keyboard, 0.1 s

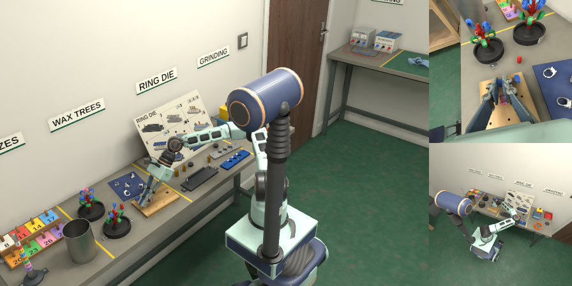R -338 1093 1214, -51 73 -46, -68 -1 73, 11. Base. Camera 1135, -2 55 83, 100 3 0

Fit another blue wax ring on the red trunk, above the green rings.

> x1
